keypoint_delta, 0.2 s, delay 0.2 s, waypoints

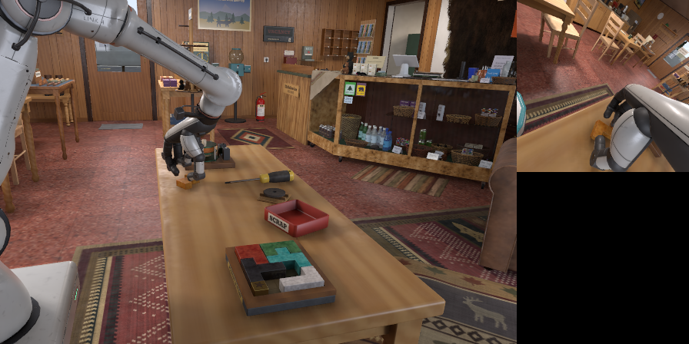R -193 337 967, 1 100 0, -73 1 68, 27, tips 23 33 154, 24 100 157, 9 61 106, -14 57 94, -30 56 84. Base. Camera 361, 1 31 95, 100 -3 0

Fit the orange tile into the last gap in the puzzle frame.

R500512501497499504504500497t501503500i500499499m500500500r500500499l500500500 B500500500
